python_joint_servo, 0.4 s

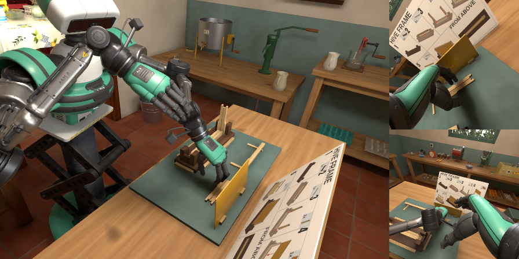R joints 79 57 -34 127 67 -91 80, 488 -150 333, 20 46 -87, 96 -25 9, 96, tips 15 -12 123, 21 106 124, 4 106 125, -13 107 122, -28 104 102. L joints 91 5 -85 71 47 -71 55, 611 -98 79, 2 8 -100, -97 26 0, 40, tips 15 -19 124, 24 -74 126, 6 -74 125, -10 -40 66, -21 -39 60. Torso joints 205. Base. Camera 729 -674 629, -26 80 -54, 93 35 7
right.servo_j([1.386, 0.994, -0.597, 2.216, 1.177, -1.590, 1.391])
right.gripper.move(0.096)
right.move_thumb(0.015, -0.012, 0.123)
right.move_index(0.021, 0.106, 0.124)
right.move_middle(0.004, 0.106, 0.125)
right.move_ring(-0.013, 0.107, 0.122)
right.move_little(-0.028, 0.104, 0.102)
left.servo_j([1.582, 0.084, -1.487, 1.245, 0.829, -1.247, 0.955])
left.gripper.move(0.040)
left.move_thumb(0.015, -0.019, 0.124)
left.move_index(0.024, -0.074, 0.126)
left.move_middle(0.006, -0.074, 0.125)
left.move_ring(-0.010, -0.040, 0.066)
left.move_little(-0.021, -0.039, 0.060)
torso.move(0.205)
base.move(0.000, 0.000, 0.000)

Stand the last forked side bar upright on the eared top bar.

right.servo_j([1.386, 0.994, -0.597, 2.217, 1.177, -1.590, 1.392])
left.servo_j([1.524, 0.020, -1.469, 1.110, 0.824, -1.142, 0.943])
left.move_thumb(0.015, -0.019, 0.125)
left.move_index(0.024, -0.073, 0.125)
